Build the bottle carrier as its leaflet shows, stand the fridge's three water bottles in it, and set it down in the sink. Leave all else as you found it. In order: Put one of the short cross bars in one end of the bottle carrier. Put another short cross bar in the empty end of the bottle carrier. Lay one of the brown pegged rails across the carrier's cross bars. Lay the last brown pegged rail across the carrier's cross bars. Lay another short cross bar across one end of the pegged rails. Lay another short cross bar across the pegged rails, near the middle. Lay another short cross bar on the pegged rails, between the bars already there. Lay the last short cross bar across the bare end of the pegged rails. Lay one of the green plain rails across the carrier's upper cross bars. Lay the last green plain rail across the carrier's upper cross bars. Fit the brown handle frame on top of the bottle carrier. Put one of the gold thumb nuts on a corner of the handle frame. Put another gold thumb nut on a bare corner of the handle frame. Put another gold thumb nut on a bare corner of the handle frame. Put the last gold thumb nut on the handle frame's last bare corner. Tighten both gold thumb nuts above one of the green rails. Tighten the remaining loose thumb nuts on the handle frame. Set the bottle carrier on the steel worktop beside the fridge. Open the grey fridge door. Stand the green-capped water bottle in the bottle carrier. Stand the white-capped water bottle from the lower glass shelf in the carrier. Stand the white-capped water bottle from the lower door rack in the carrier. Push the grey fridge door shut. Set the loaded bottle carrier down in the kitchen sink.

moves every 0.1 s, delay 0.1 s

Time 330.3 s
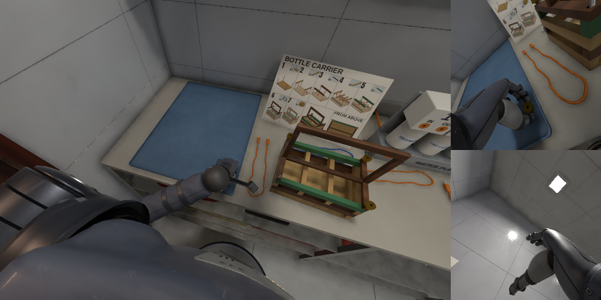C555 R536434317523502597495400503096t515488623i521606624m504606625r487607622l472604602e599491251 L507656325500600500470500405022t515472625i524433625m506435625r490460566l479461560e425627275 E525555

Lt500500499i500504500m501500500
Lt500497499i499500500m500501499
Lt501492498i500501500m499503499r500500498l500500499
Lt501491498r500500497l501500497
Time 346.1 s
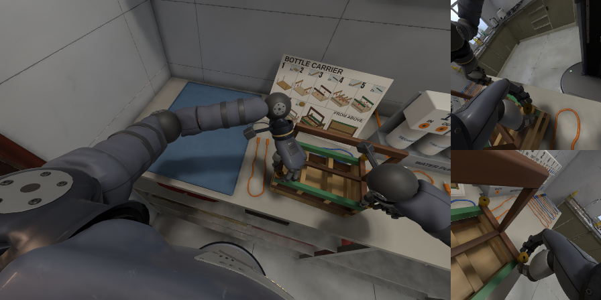C555 R608627290500600500600500506020t515528624i524564626m506562626r490542556l478542551e632579226 L546627315500600500445500584020t515473625i524438626m506438625r490457556l478458551e459590332 E525555

R499500500500467500500t500496500i500505500m500505499 L498500501500467500500t500504500i500495500m500495500
R500500500500454500500t500498500m500507499r500498503l500500503 L499501500501453500500t500502500i500494500m500494500r500501502l500501501
R499500498500449500500r500499506l501498505 L499500499500447500500r500502506l501502505
R500500498500449500500m500502500r500499505l501497506 L500499498500447499500r500501504l500501504e483516489
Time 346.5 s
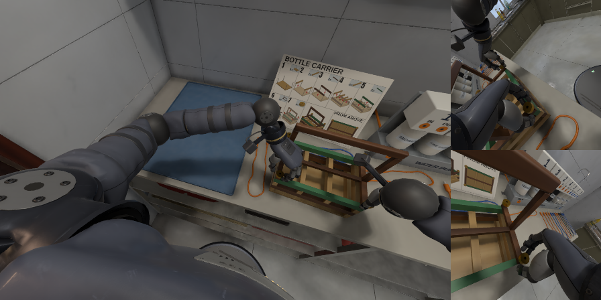C555 R608627291500600500587500548029t515524624i524569625m507568625r490541557l478542552e635572214 L546627315499600500414499551029t514477625i524433626m506433625r490457556l478458551e450592330 E525555

R500500499500449500500l500499503 L500499499500448499500t501499500r500502506l501501505
R501500499500450501500r500500502l500500502 L501500500500449500500r500501505l501501504
R501500499501456501500r500500502l500500502 L501500501500454500500
R501499500501462501500r500500502l501499502 L501500500500460500500r500500502l500500502
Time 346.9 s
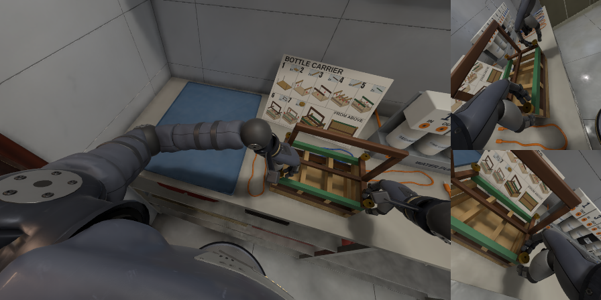C555 R607627291500600499532501595031t515524624i524569625m507570625r490540562l478540557e636562197 L546626315500600500402500478031t515476625i524430626m506431625r490460564l478460557e447600325 E525555

R501500500501465501500r500500502 L500500500500463500500l500500501
R501500501501465500500r500500502 L500501500500464501500
R501500500500465500500l500500501 L500501500500464501500
R501500500500465500500 L500501500500464501500
